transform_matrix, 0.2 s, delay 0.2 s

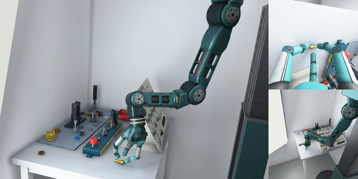R 375 263 46, 36 -1 -93, 86 -39 34, 28, tips 0 -22 152, 19 11 152, -20 11 152. Base. Camera 72 1109 563, 30 -92 -25, -94 -33 8
matrix: 0.366 0.857 0.362 0.375 0.921 -0.389 -0.011 0.263 0.131 0.337 -0.932 0.046; gripper: 0.028; thumb: 0.000 -0.022 0.152; index: 0.019 0.011 0.152; middle: -0.020 0.011 0.152
base: 0.000 0.000 0.000

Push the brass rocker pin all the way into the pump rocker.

matrix: 0.203 0.979 0.031 0.375 0.979 -0.203 -0.004 0.262 0.002 0.032 -0.999 0.047; index: 0.020 0.011 0.152; middle: -0.020 0.012 0.152
